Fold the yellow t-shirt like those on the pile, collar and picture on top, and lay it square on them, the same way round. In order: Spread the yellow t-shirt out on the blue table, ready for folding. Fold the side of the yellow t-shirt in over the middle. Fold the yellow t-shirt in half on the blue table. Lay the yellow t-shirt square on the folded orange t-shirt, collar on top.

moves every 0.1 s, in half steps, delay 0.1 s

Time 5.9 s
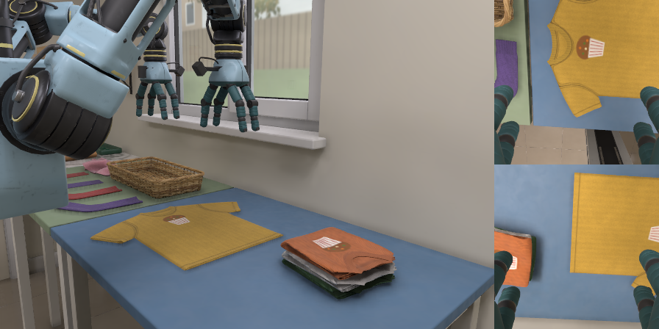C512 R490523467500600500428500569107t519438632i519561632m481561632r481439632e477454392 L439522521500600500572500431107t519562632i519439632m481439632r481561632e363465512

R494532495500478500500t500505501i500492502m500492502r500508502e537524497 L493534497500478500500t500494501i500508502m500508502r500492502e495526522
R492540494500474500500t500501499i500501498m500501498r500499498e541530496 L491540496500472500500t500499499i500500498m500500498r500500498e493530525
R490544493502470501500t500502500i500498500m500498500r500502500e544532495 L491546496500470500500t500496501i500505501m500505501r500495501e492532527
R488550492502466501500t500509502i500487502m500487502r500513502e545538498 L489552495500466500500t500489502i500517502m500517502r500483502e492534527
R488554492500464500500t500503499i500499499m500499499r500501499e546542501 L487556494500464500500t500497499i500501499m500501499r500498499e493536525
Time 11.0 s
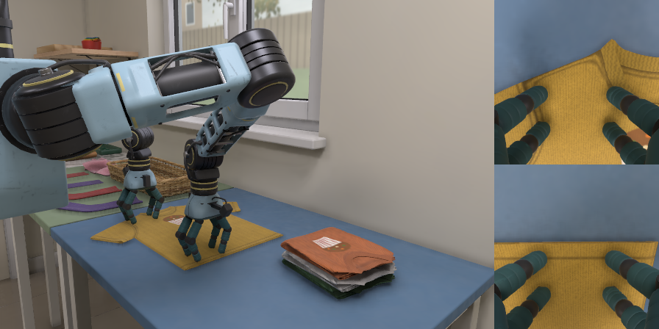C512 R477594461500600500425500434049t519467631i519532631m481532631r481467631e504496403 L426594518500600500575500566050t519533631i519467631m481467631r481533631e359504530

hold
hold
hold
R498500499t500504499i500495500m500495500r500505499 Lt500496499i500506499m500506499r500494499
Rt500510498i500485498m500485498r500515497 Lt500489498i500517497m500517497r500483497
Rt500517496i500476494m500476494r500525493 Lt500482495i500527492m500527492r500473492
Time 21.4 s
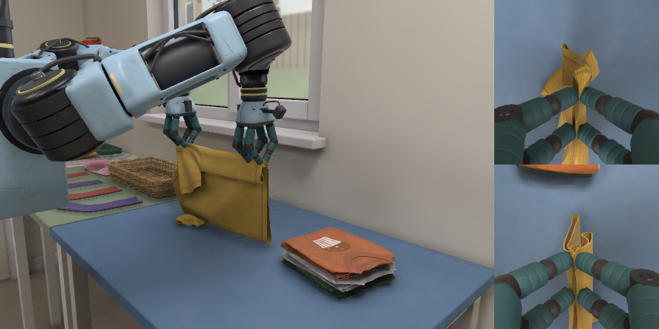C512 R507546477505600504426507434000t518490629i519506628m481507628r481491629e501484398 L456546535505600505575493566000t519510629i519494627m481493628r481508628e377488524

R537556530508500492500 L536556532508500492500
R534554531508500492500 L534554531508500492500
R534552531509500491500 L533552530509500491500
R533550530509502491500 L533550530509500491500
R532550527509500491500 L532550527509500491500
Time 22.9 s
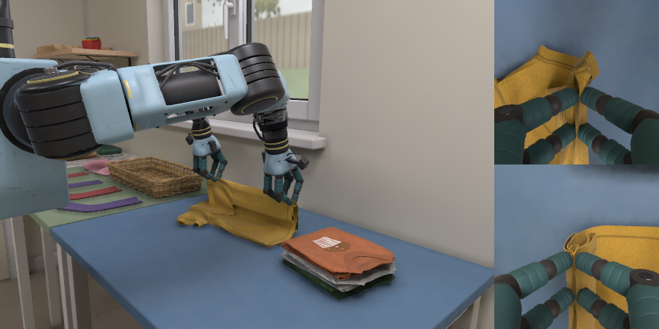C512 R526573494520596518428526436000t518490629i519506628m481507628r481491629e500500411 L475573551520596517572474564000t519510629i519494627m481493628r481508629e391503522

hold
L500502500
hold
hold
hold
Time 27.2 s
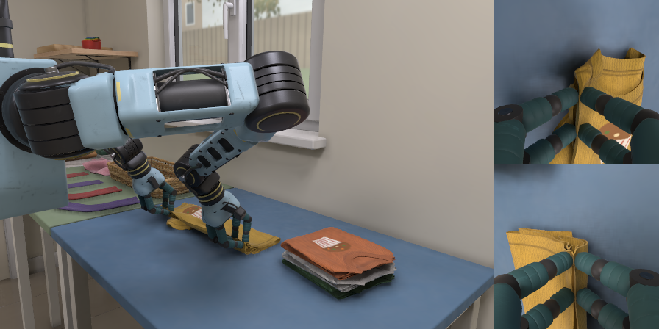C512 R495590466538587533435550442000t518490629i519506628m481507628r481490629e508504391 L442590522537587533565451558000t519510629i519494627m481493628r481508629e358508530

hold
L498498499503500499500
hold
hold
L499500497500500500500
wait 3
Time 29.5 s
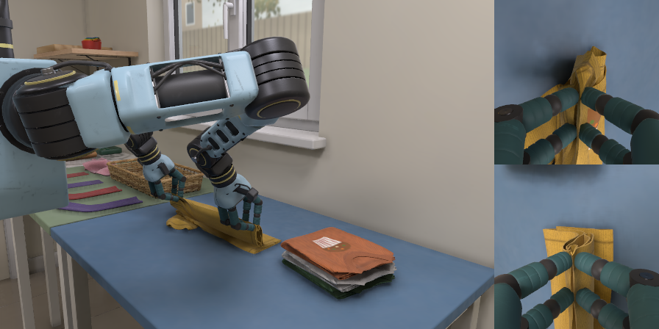C512 R502579473537587533435550442000t518490629i519506628m481507628r481490629e508498391 L449579529537587533565450557000t519510629i519494627m481493628r481508629e360502530

R522446519 L522446519
R521446516 L521444516e511476496
R518444514 L519446515e506474496
R513448510 L514448513
R508452506 L508452508
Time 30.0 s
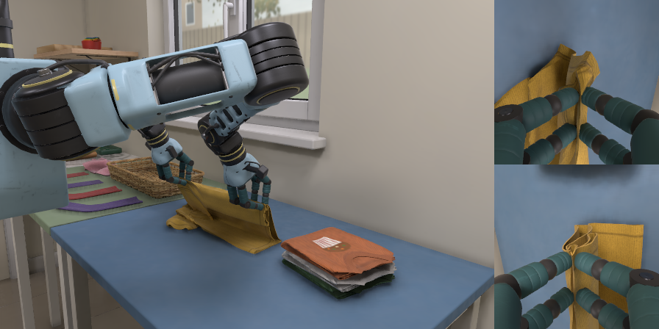C512 R506569477537587533435550442000t518490629i519506628m481507628r481490629e507494390 L454569533537587533565450557000t519510629i519494627m481493628r481508629e361498529

R504458502 L503456503
R500464500 L500462500
R498470499 L499470497
R499474497 L497476497
R497482497 L497482497
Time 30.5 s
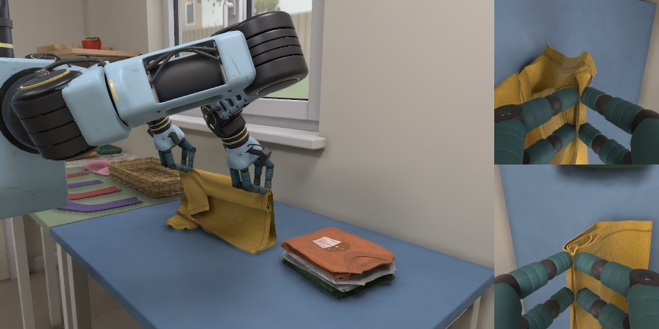C512 R508560478537587533435550442000t518490629i519506628m481507628r481490629e506491388 L455560534537587533565450557000t519510629i519494627m481493628r481508629e360495528

R497488497 L497488497
hold
hold
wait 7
R497500497 L497500497
R495502496 L495502496
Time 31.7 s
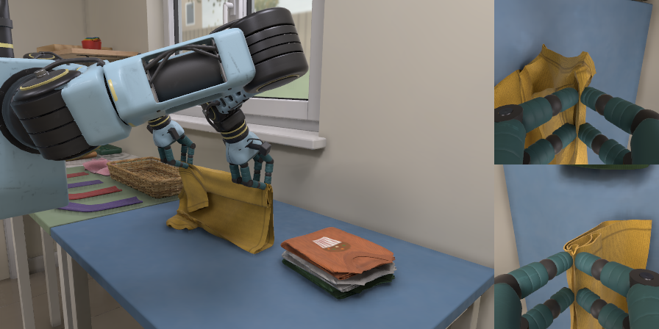C512 R507558477537587533435550442000t518490629i519506628m481507628r481490629e506490388 L455558533537587533565450557000t519510629i519494627m481493628r481508629e360494528

R492506492 L492506492
R490510489 L489510491
R486516487 L484516486
R483520484 L481520485
R480524482 L480524482
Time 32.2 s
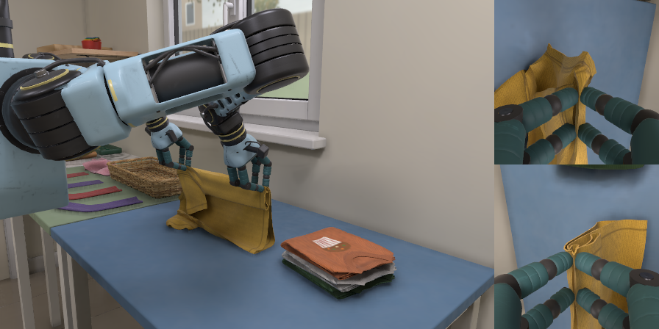C512 R506560476538587533435550442000t518490629i519506628m481507628r481490629e507491387 L453560532537587533565450557000t519510629i519494627m481493628r481508629e358496529

R477528479e501502498 L479526479
R475532478 L476530476
R473532477 L474532475e493508501
R472534474 L472534474e490508502
R470536474 L470536474e493510501
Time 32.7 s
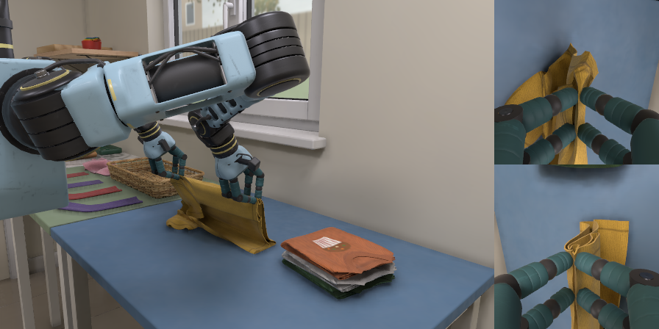C512 R501567472538587533435550442000t518490629i519506628m481507628r481490629e507492387 L448567527537587533565450557000t519510629i519494627m481493628r481508629e356498529

R473538473 L470538474
R470538474 L470540474
R470540474 L470540474
R472540474 L470538474
R472540474 L472538474
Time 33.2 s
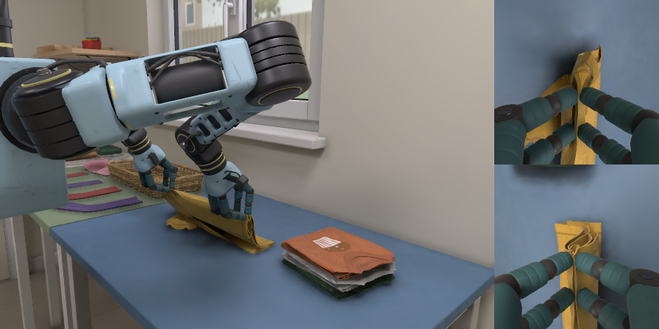C512 R495575466538587533435550442000t518490629i519506628m481507628r481490629e508496387 L442575522537587533565450557000t519510629i519494627m481493628r481508629e354501529

R474538475 L472538474
R474536475 L474538475
R475534478 L475534478
R477532479 L477532479
R480530482 L477530479
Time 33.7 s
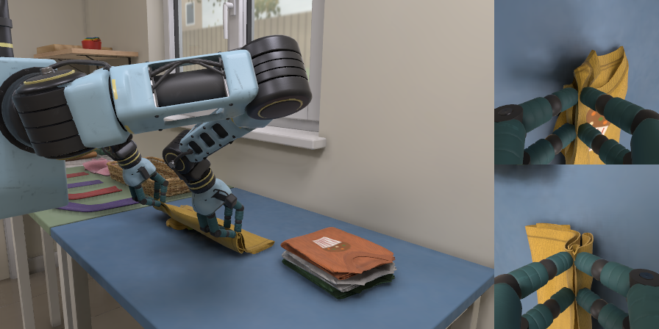C512 R489583461538587533435550442000t518490629i519506628m481507628r481490629e508500389 L436583517538587533565450557000t519510629i519494627m481493628r481508629e352506530

R481528483 L480528482
R483526484e500512509 L483524484
R485522485e498510510 L486520487
R488516488 L488518488
R491512491 L489514491e496518500
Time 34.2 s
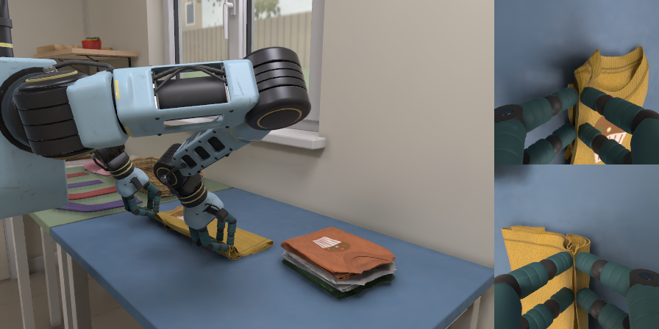C512 R486589458538587533435550442000t518490629i519506628m481507628r481490629e509503390 L433589514538587533565450557000t519510629i519494627m481493628r481508629e352509530

Le496514500
R495504496
hold
R499500497 L499500497
hold
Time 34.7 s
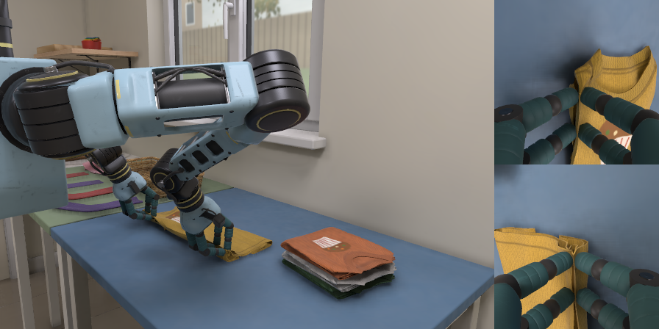C512 R485591458538587533435550442000t518490629i519506628m481507628r481490629e508504391 L432590513537587533565450557000t519510629i519494627m481493628r481508629e351511530

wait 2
R499498497
R497498497t500516492i500478487m500478487r500524486 L496498498t500484492i500521488m500523487r500476486
Rt500515493i500481489m500480489r500522488 Lt500487494i500518491m500519490r500479489
R497498497t500514494i500482490m500481490r500521489 L495498496t500488494i500516492m500517490r500481490
R497498497t500510496i500488494m500487494r500515493 Lt500491496i500511495m500512494r500486493
R495498496t500501500i500500501m500499500r500503499 L495496496t500499500i500499501m500501500r500498499
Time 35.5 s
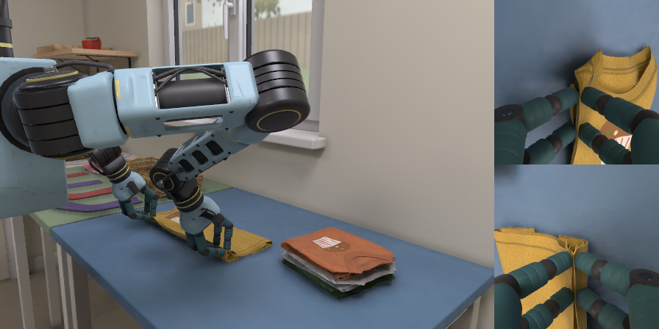C512 R484590457538587533435550442000t518490629i519506628m481507628r481490629e509504391 L431590513538587533565450557000t519510629i519494627m481493629r481508629e351511530

R495496496t500495502i500509503m500508503r500495502 L497496497t500505502i500491503m500492502r500507502
Rt500492502i500512503m500512503r500491502 L497496497t500509502i500487504m500489503r500510503
R497498497t500491502i500513503m500513503r500490502 L497498497i500488503m500488502r500511502
R498498495t500494500i500509501m500509501r500492501 L497498497t500507500i500491501r500508501
R498498495i500504500r500496500 L495498496t500503500i500496500
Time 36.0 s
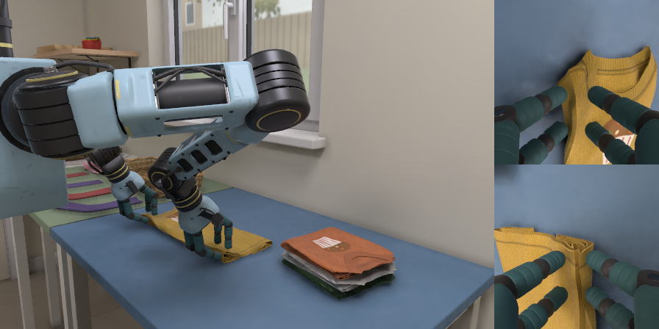C512 R484590457538587533435550442022t518481631i519519631m481519632r481481631e509503391 L431590512538587533565450557021t519519631i519482631m481482631r481518631e350511530

R497498497t500497500i500503500m500503500r500497500 Lt500503500i500496500m500496500r500504500
R497498497t500498500i500502500r500498500 L495496496
R497496497t500497500i500503500m500503500r500497500 L497496497t500503500i500497500m500497500r500503500
R497494497499500502500 L497494497499500502500
R497488497498500504500t500497500i500503500m500503500r500497500 L498490495498500504500t500503500i500497500m500498500r500502500
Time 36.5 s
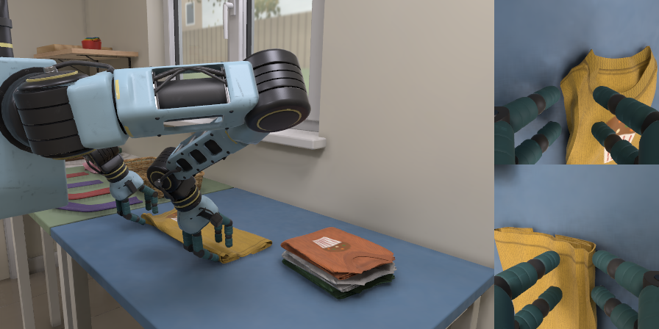C512 R484589456537587533435550442029t518477631i519522631m481523631r481478631e509503390 L430589512537587533565450557029t519523631i519477631m481477631r481523631e350511530

R495482496496500505500t500498500 L498480495496500505500i500498500m500498500
R495474496494500508500t500498500i500503500m500502500r500497500 L496472494494500508500t500502500i500497500m500497500r500503500
R494466493493500510500 L494464493491500509500t500502500i500498500m500498500
R492458492491500511500t500498500i500503500m500503500r500497500 L494460493491500511500t500502500i500498500m500497500r500503500
R492454492490500513500i500502500r500498500 L492456492490500513500t500502500m500498500
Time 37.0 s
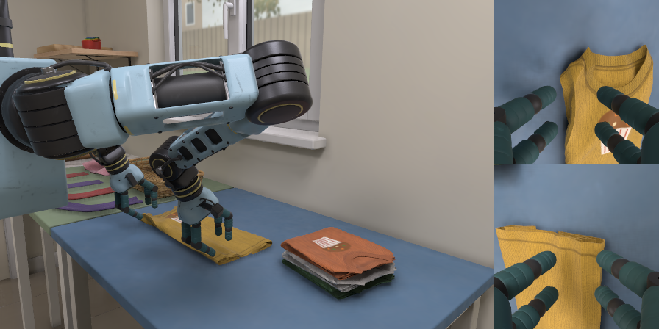C512 R483585455533590530433544441034t518475631i519525631m481525632r481475631e509501388 L429585511533590530567456559035t519525631i519474631m481475631r481525631e349508530

R492452492489500515500t500497500i500502500m500503500r500498500 L492454492489500515500t500502500i500498500m500498500r500502500
R494454493489500515500 L492454492487500514500t500502500i500498500e502470496
R494456493489500515500t500497500i500503500m500502500r500498500 L494454493487500514500t500503500i500497500m500498500r500503500
R494460493490500513500i500502500r500498500e494476489 L496458494490500513500t500502500m500498500
R494464495491500511500t500498500i500503500m500503500r500497500 L496464494492500512500t500502500i500497500m500497500r500503500
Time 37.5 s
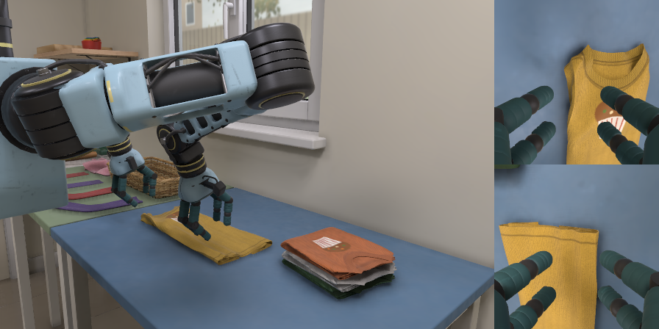C512 R481575454522595521428531437041t518471631i519529631m481528632r481472631e508495382 L428574510523595521571469563041t519529631i519472631m481472631r481529631e348502529

R495472496492500508500 L496472494494500508500
R497480497 L495480496t500501500
L497488497497500503500t500501500
R499494497499500502500
hold
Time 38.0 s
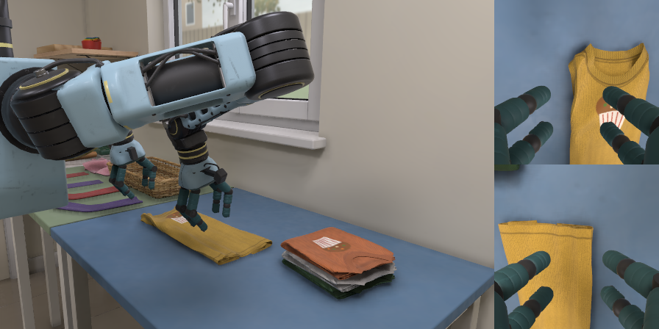C512 R480571453519597518427526436044t518470631i519530631m481531632r481470631e508492381 L427570509519597518573474564044t519530631i519470631m481470631r481530631e348500529

hold
R498500499
hold
R498500499500498500500t500499500
R499500502 L501500498500498500500
R500500504500494500500i500501500r500499500 L503500497500494500500t500501500i500499500m500499500r500501500
R500500509498492499500 L505498494500490500500
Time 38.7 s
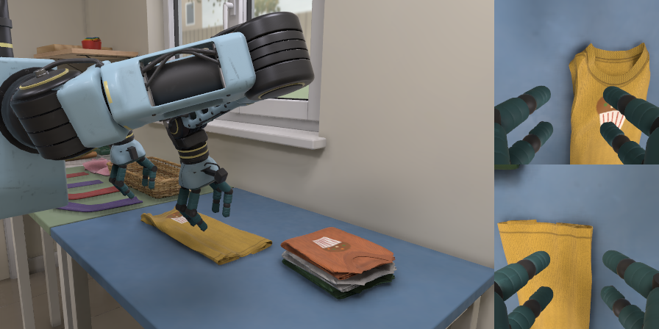C512 R480571453518597518428526436045t518469631i519530631m481531632r481470631e508493382 L427571509518597518572474564044t519530631i519470631m481470631r481530631e349500529

R499498513498486499500 L509498491498486499500
R498498519498482499500 L511498490498482499500
R500498524496478498500t500499500i500501500m500501500r500499500 L514500489496480500500i500499500m500499500
R501500527496476500500 L515500487496476500500
R501502531496474500500 L516502483494472499500t500501500r500501500
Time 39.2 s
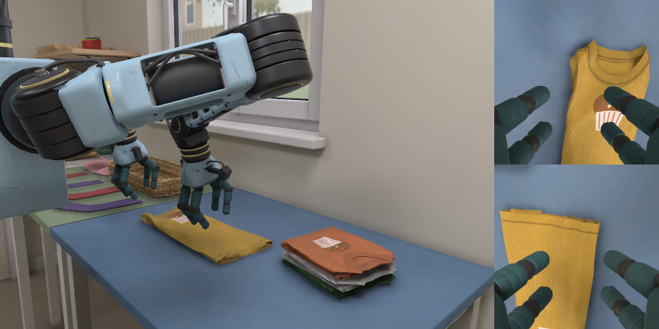C512 R481571457517597518436524427046t518469631i519531631m481531631r481469631e507493385 L430571507516597518564476573046t519531631i519469631m481469631r481531631e354499529

R501502533496470500500 L519502482494470499500
R501502538496468500500i500501500m500501500r500499500 L522502479494468499500i500499500m500499500
R500502539494464499500 L524502480494466499500
R501502542494462499500 L525504478494462499500
R500504544494460499500 L525504478494460499500e548494495
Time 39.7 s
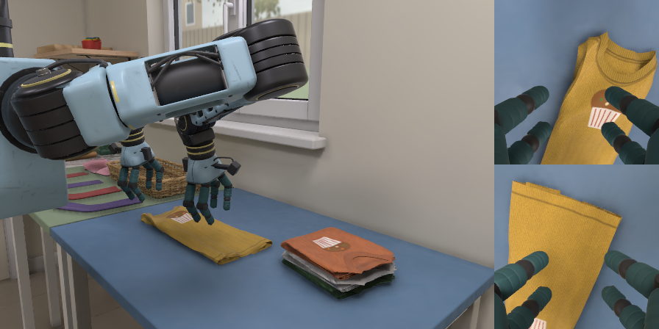C512 R481571465512598517455520413047t518468631i519532631m481532631r481468631e506494392 L434571503512598517545479587047t519532631i519468631m481468631r481532631e363499529

R500506548494460499500t500499500i500501500m500501500r500499500 L526504476494460499500t500501500i500499500m500499500r500501500
R502506549494458499500 L528506475494458499500
R502508549494458499500 L528508475491458500500
R501510551494456499500t500499500 L528510475491456500500r500501500
R501510551494456499500i500501500m500501500r500499500e482512549 L528512475492456499500i500499500m500499500r500501500
